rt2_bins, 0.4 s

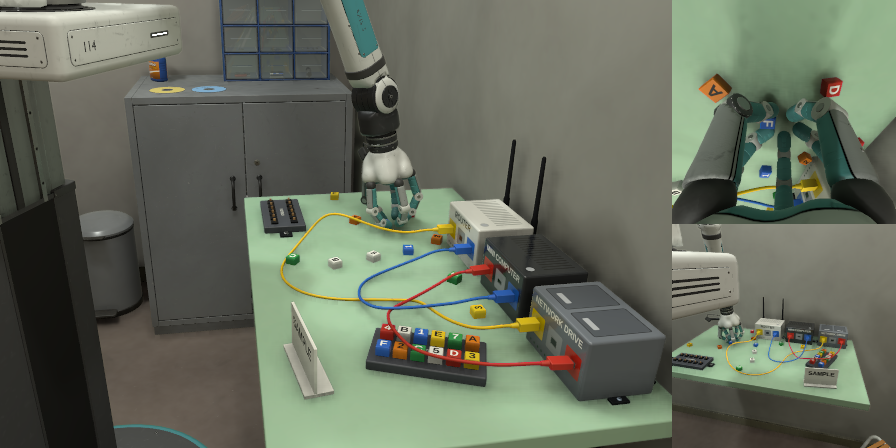R 526 357 19, 18 5 -98, 93 -32 16, 26, tips 0 -24 145, 18 -6 143, 11 16 143, -11 16 143, -22 -3 145. Base. Camera 658 -753 472, -20 90 -39, 97 23 1

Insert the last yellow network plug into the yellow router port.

0 128 128 138 128 128 128 217 128 128 128 128 128 128 128 128 128 128 128 128 128 128 128 128 128 128
